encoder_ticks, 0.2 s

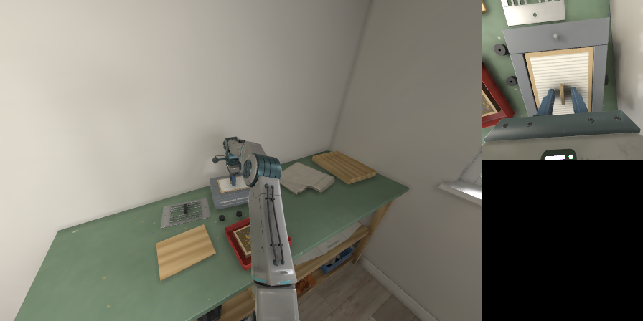R joints 30 52 25 57 -20 74 94, 688 -207 965, 0 0 -100, 98 -21 0, 32. Torso joints 494. Base. Camera 4 107 1531, 76 -41 -50, -47 -88 0
2385,2642,2329,2700,1821,2893,3115,32,494,0,0,2048

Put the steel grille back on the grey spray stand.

2384,2637,2329,2690,1824,2907,3113,32,494,0,0,2048
